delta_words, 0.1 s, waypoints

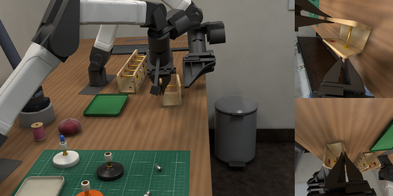R 13 399 975, 0 87 49, -100 0 0, 5. L 93 409 1046, -2 67 -74, -1 74 67, 9. Camera 451, -3 39 92, 100 7 0

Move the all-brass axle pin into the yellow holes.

R left 1 tipaway 0 close 5 L left 13 cw 1 tipleft 1 close 9
